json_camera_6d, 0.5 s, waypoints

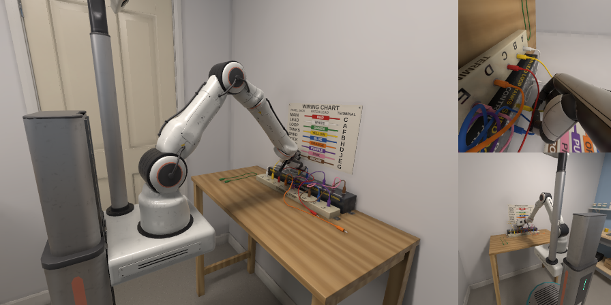R 389 87 1190, 78 47 42, -34 -24 91, 0, tips 21 57 153, 26 75 157, 9 62 91, -14 59 81, -31 59 73. Base. Camera 472, 1 -97 -24
{"arm": {"position": [0.389, 0.087, 1.190], "rotation": [-0.527, 0.849, 0.030, -0.340, -0.243, 0.909], "gripper": 0.000, "thumb": [0.021, 0.057, 0.153], "index": [0.026, 0.075, 0.157], "middle": [0.009, 0.062, 0.091], "ring": [-0.014, 0.059, 0.081], "little": [-0.031, 0.059, 0.073]}, "base": [0.000, 0.000, 0.000]}

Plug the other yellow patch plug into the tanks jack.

{"arm": {"position": [0.390, 0.100, 1.193], "rotation": [-0.531, 0.847, 0.027, -0.339, -0.241, 0.910], "gripper": 0.000, "thumb": [0.027, 0.077, 0.143], "index": [0.030, 0.054, 0.144], "middle": [0.009, 0.064, 0.089], "ring": [-0.014, 0.062, 0.079], "little": [-0.030, 0.059, 0.073]}, "base": [0.000, 0.000, 0.000]}
